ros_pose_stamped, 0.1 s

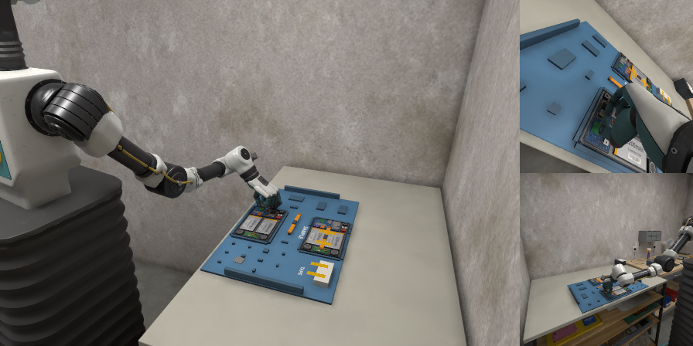R 575 -333 23, 0 -1 -100, 19 -98 1, 2, tips 18 35 106, 18 58 108, 7 45 63, -10 43 56, -22 42 51. Base. Camera -434 -900 682, 79 47 -40, 51 -86 0
pose: {position: {x: 0.5748, y: -0.3333, z: 0.0232}, orientation: {x: 0.995, y: 0.097, z: -0.001, w: 0.003}}
gripper: {position: 0.0016}
thumb: {thumb_x: 0.0176, thumb_y: 0.0351, thumb_z: 0.1063}
index: {index_x: 0.0183, index_y: 0.0579, index_z: 0.1077}
middle: {middle_x: 0.0065, middle_y: 0.0454, middle_z: 0.0627}
ring: {ring_x: -0.0105, ring_y: 0.0431, ring_z: 0.0562}
little: {little_x: -0.0220, little_y: 0.0418, little_z: 0.0515}
base: {forward: 0.0000, left: 0.0000, turn_left: 0.000}

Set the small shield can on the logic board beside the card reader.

pose: {position: {x: 0.5763, y: -0.3323, z: 0.0220}, orientation: {x: 0.996, y: 0.089, z: -0.001, w: 0.003}}
gripper: {position: 0.0000}
thumb: {thumb_x: 0.0185, thumb_y: 0.0430, thumb_z: 0.1022}
index: {index_x: 0.0193, index_y: 0.0509, index_z: 0.1037}
ring: {ring_x: -0.0107, ring_y: 0.0434, ring_z: 0.0558}
little: {little_x: -0.0214, little_y: 0.0414, little_z: 0.0522}
base: {forward: -0.0001, left: 0.0000, turn_left: 0.000}
